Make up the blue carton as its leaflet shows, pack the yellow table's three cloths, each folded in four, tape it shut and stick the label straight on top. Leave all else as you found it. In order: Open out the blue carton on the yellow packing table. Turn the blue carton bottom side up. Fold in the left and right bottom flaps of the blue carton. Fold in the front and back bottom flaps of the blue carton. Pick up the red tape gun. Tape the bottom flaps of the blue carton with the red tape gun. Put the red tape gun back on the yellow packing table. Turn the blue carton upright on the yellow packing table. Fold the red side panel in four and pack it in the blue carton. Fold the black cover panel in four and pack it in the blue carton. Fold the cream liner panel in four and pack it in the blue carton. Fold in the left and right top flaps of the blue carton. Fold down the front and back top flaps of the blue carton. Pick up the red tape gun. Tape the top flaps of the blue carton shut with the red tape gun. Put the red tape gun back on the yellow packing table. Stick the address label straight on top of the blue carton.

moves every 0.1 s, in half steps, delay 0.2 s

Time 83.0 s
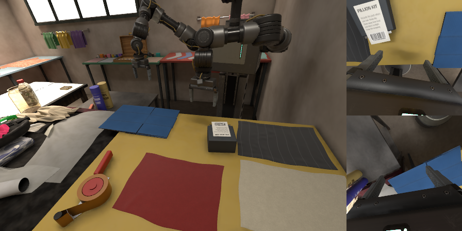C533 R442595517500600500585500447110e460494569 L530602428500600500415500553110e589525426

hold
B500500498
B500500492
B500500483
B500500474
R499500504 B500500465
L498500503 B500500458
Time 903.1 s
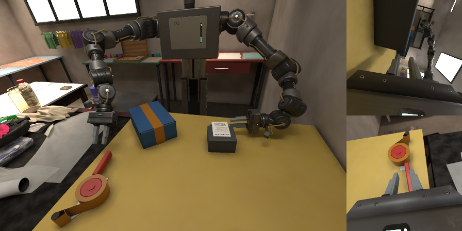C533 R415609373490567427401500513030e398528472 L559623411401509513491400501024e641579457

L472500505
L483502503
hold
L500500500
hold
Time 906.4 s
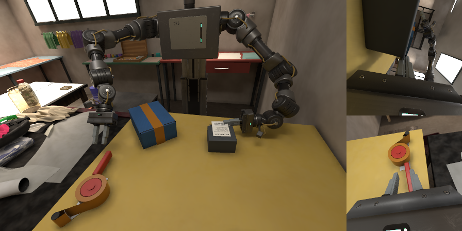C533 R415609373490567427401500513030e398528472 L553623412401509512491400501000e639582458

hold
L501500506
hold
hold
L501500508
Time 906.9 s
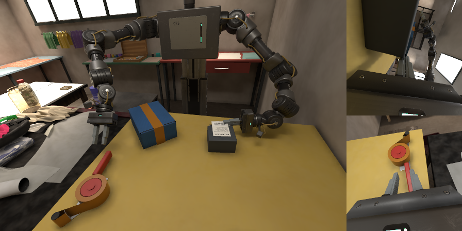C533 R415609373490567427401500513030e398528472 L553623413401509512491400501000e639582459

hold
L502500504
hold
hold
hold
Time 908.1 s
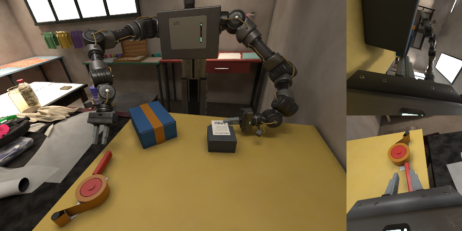C533 R415609373490567427401500513030e398528472 L553622415401509512491400501000e641582460

hold
L502492501
L500484503
L501482506
L501482508
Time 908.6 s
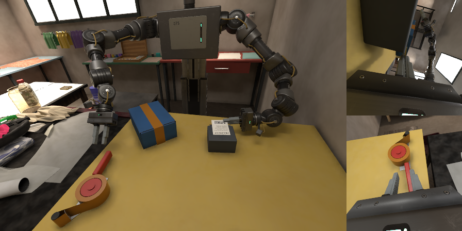C533 R415609373490567427401500513030e398528472 L553621415401509512491400501000e641582461

L499480509
L493478510
L485476511500498500500
L478472514500496500500
L473472520500494497500
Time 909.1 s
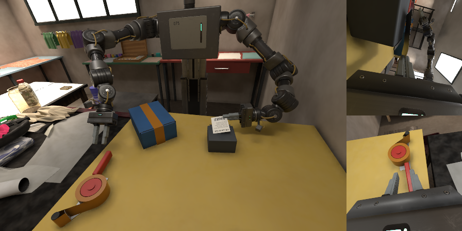C533 R415609373490567427401500513030e398528472 L552616417401509512491400501000e644583465

L470468521500492497500
L470468521500492497500
L468468521500492500500
L468468521500492500500
L469470519500494500500
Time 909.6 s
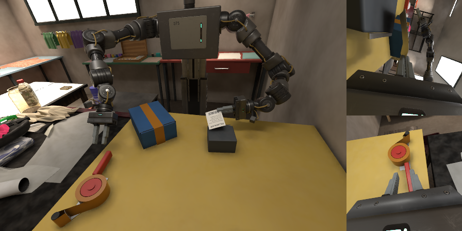C533 R415609373490567427401500513030e398528472 L545608422401512506488401501000e646586472

L481480513498496499500
hold
hold
hold
hold
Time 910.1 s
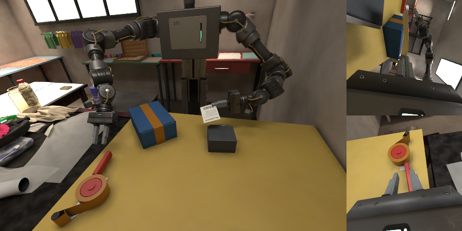C533 R415609373490567427401500513030e398528472 L540604425401512502488401501000e646588475

hold
hold
hold
hold
hold
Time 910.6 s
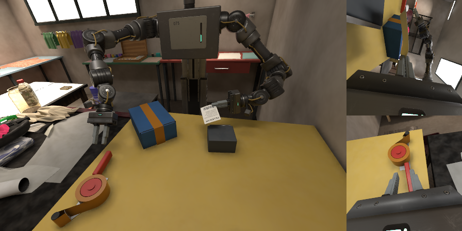C533 R415609373490567427401500513030e398528472 L540604425401512502488401501000e646588475

R516492512509494501503 L475498511500496500500
R531484522516490502500 L449494523502490501500
R540476526520488502500 L436492531500488503500
R538478530520488502496 L440492528500488503500
R539478528520488502500 L440494528500488503500
R538480530520488502500 L439494527500488503500
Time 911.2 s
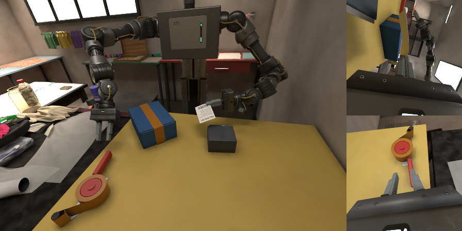C533 R421606377494574433400497507033e399521471 L531603429401511496489401500000e640594480

R539480528520486502500 L437494529498488503500
R537478527520486502500 L439494527498488503500
R539478528522486504500 L439494530500488503500
R539478528522488504500 L440492528500488503500
R538478530520488502500 L441494527500488503500
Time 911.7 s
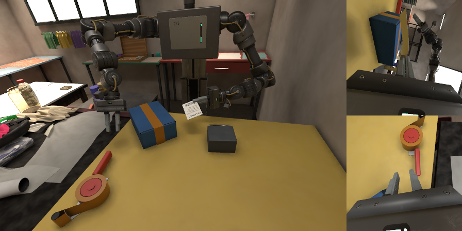C533 R430601385499585447400495494028e403513468 L515602436401508486492400499000e628604488

R538480530520488502500 L440494526500488503500
R539480531520488502500 L440496526500488503500
R544484531520488502500 L443498525499488502500
R546488533519488504500 L449498520499488502500
R547492534518488503500e533476484 L451500517499490502500
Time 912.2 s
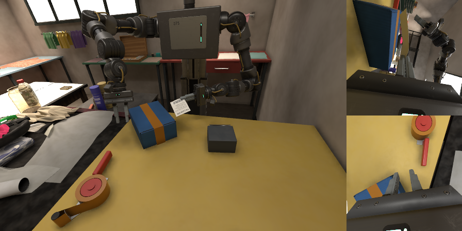C533 R440596393501593463402494482028e409505465 L499601442403506476494400498000e613612497

R548494537516490502500 L453502513500492503500
R549496538516490502500 L455502512500494503500
R554498538516490502500 L455504512499494502500
R551498539518490503500 L457504511499492502500
R552496540518490503500 L457504511499492502500
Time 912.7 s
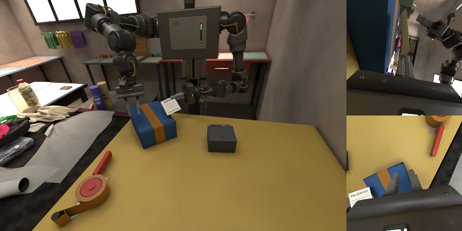C533 R452594402502597477404495472028e417501461 L487601446405504469497400498000e600616506

R551496539516490502500 L459504510499492502500
R551498539516490502500 L457504511499492502500
R551498539516490502500 L457504511500492503500
R551498539516490502500 L457504509500492503500
R549498535515492503500 L461504509499494502500
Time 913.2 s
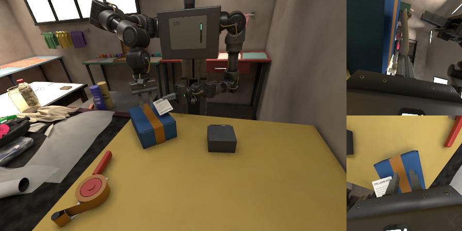C533 R466593412501600492407498463028e426499457 L476602449408502462498400499000e587617514

R533498523509494501500 L474502509499496502500
L490500503
hold
hold
hold
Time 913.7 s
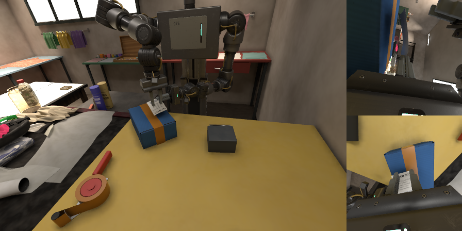C533 R474593418500600499409500458028e431498456 L469602450409500458500400500000e581616518

R503508507 L503504500
R503514512 L503510500
R501518516 L501514498501500498500
R501518516 L501512498
R501518516 L502512497
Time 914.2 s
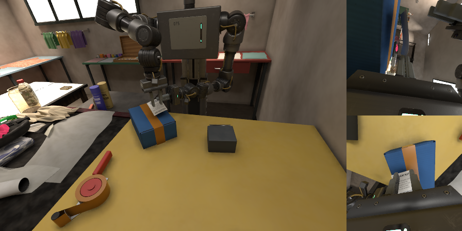C533 R474595419500600499409500458028e430500456 L469604450409500458500400499000e581616518

R503518517 L504512498
R503518517 L503512500501500498500
R501518516 L503512500
R501516513 L500510500500500497500
R500514510 L499508502500500497500
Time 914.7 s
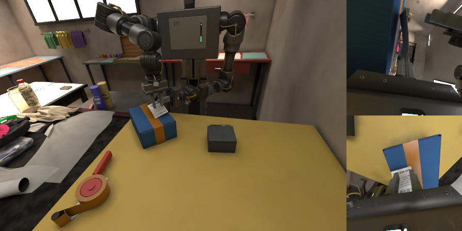C533 R474599423500600499409500458028e429503455 L470607450409502458499400499000e582616517

R501514508 L498506503502500497500
R500516507e501504498 L499508504502500497500
R499516509 L500508503
R500514510 L500508503501500498500
R500514510 L499508502502500497500
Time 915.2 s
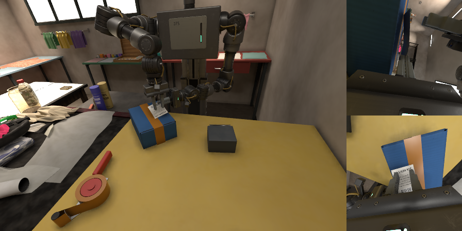C533 R474603426500600500409500458028e428505455 L469609450409504459496400498000e582616518

R500514507 L498506503
R500514507 L498506503500500497500
R501512508 L498508503500500497500
R500508507
hold
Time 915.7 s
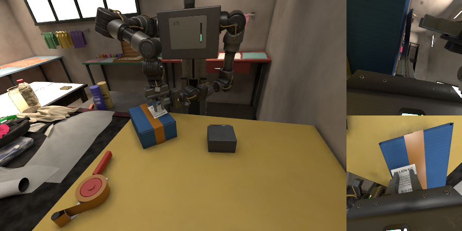C533 R474607428500600500409500458028e428507455 L469611451409507459494400497000e582616518

hold
hold
R499512502
R497524505
R497524505
R499516502
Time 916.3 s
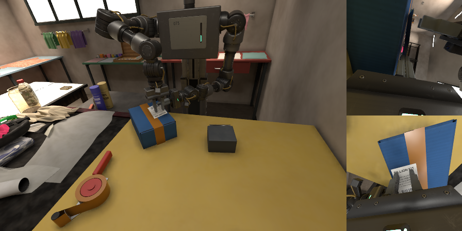C533 R474609429500600500409500458028e427509455 L469611451409507459494400497000e582616518

R500512500
R500510500
hold
hold
hold
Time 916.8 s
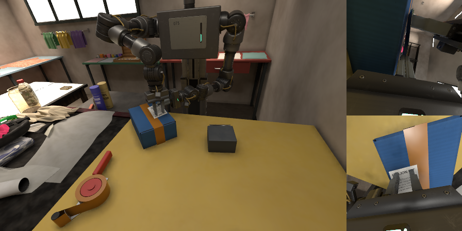C533 R473613429500600500409500458028e427512454 L469611451409507459494400497000e582616518

R502502501
R502506501
R500510500
R500508500
R499508502
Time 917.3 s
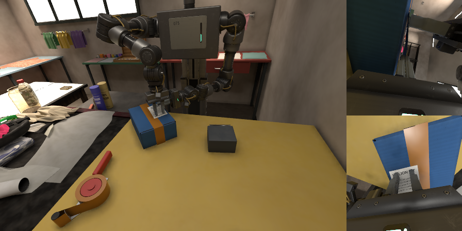C533 R474614429500600499409500458028e428513454 L469611451409507459494400497000e582616518

R499506502
R500506500 L502500501
hold
hold
hold
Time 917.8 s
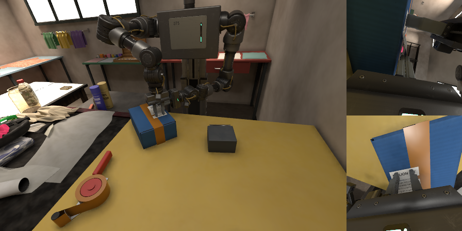C533 R473615429500600500409500458028e428513454 L469611451409507459494400497000e582616518

hold
R500504500500500500500
hold
hold
L501496498500500500514
L502492497500500500510
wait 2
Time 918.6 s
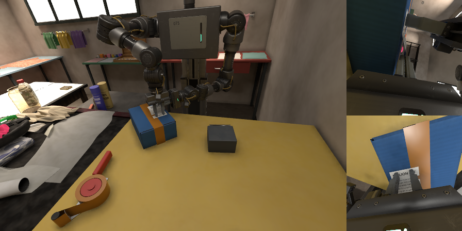C533 R473615429500600500409500458028e428513454 L469610451409507459494400497011e582616518

hold
L502500501
L509500504
L517500507
L521498508
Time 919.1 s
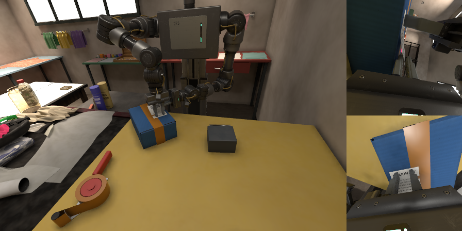C533 R473615429500600500409500458028e428513454 L470610451409507459494400497010e582616518

L522500511
L522500511
L520498510
L521500508
L521500508
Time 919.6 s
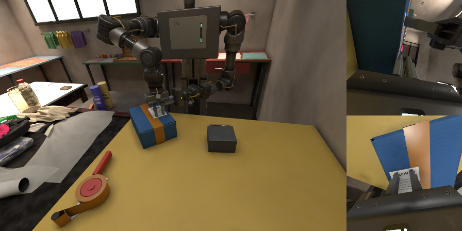C533 R473615429500600500409500458028e428513454 L476610454409507459493400497010e588616521

hold
L503500502
hold
hold
R500506500 L500500500
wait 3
R500508500500500500524
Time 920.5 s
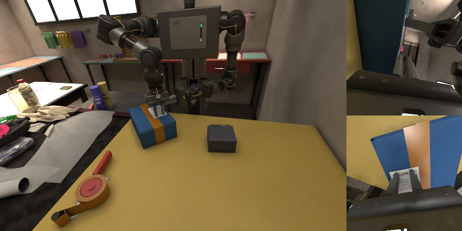C533 R473615429500600500409500458028e428513454 L478610455409507459494400497010e590615523

hold
hold
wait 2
R500506500
hold
hold
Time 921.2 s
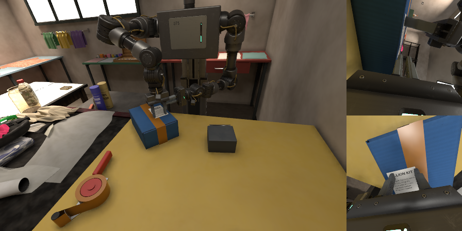C533 R473615429500600500409500458052e428513454 L478610455409507459494400497010e590616523

R500508500
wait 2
R499494502
R497486505502500501460
R492484514502500501460
R490488525500500500460
R485492531
R484496533500500500470
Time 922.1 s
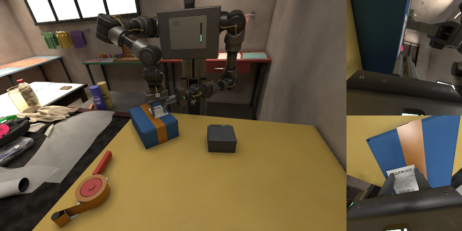C533 R472613432500600500409500458036e426512455 L478610455409507459494400497010e590616523

R485502531
R487506528
R493512517
R498514506
R499512502
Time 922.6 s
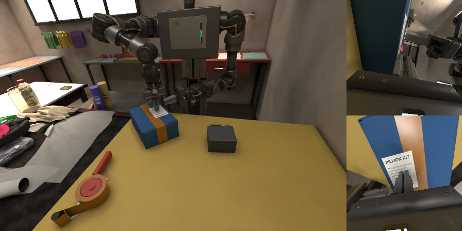C533 R469613439500600500409500458003e420512457 L478610455409507459494400497010e590616522

R500504500
hold
hold
hold
R500502500
R500506500
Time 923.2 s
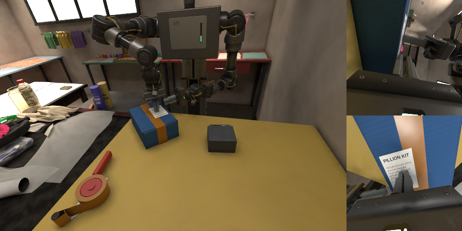C533 R468615439500600500409500458003e421513457 L478610455409507459494400497010e590616523

R500510500
R500512500
hold
R500510500
R500508500
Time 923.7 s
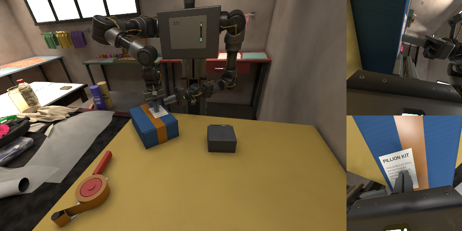C533 R468615439500600500409500458003e421513457 L478610455409507459494400497010e590615523

hold
R500508500500500500540
R500508500500500500540
R500508500500500500540
R502506501500500500537
hold
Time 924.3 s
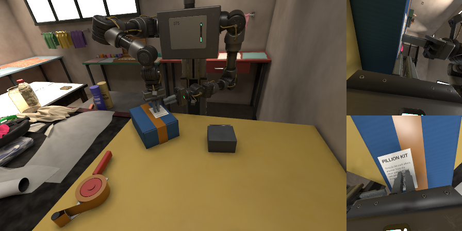C533 R468615439500600500409500458022e420513457 L478610455409507459494400497010e590615523

R503508502
hold
hold
R502506501
hold
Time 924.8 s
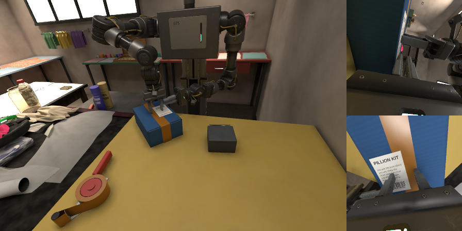C533 R468615439500600500409500458052e420513457 L478610455409507459494400497010e590615523

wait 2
R502496501 L519496508
R503486502502502501476 L537492517
R508482506 L546488521
R515486510500500500500 L542484518
R516492512 L537484517
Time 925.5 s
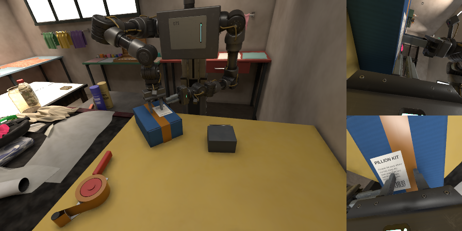C533 R469613440500600501409500459028e421512457 L485608458409507459493400497010e596615525

R516494509 L536484516500500500540
R516498509 L534482514500500500540
R517500510 L534476514500500500540
R516502512 L534474514500500500536
R515504510 L534472514
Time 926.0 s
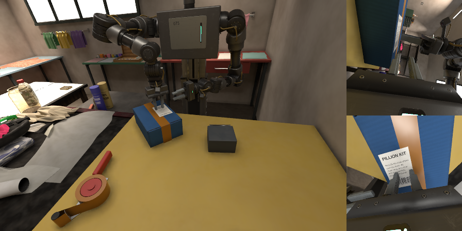C533 R473612442500600500409500459028e423511456 L493604462409508459493400497039e605613529

R510510507 L531468515
R503514502 L530466514
R499512502 L519474508
L508490503
hold
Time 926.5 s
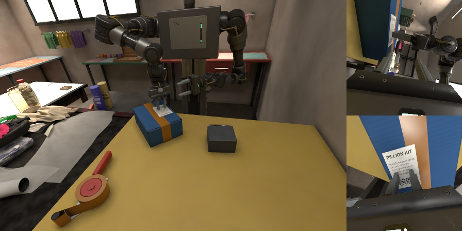C533 R475614444500600500409500459028e425513455 L501596465409508459493400497060e612610531

hold
R500502500
R501508498
R500512500
R500514500
hold
